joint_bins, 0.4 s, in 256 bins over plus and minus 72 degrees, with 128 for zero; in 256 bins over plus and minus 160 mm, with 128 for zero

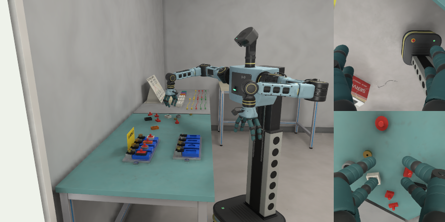R joints 51 95 -57 99 89 -83 -8, 385 -529 149, 1 -6 -100, 97 23 -1, 36, tips 18 -26 131, 19 26 131, -19 26 131, -19 -26 131. L joints 96 92 -91 119 -88 95 -63, 373 399 199, 0 0 -100, 0 -100 0, 112, tips 19 66 131, 19 -66 131, -19 -66 131, -19 66 131. Torso joints 765. Base. Camera 1151 1347 621, -35 -90 -25, -93 37 -3

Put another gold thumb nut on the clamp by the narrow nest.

174 135 82 121 129 129 102 83 128 128 128 128 128 128 128 128 128 128 128 128 118 128 137 128 128 128 128 255 128 128 128 128 128 128 128 128 128 128 128 128 128 128 128 128
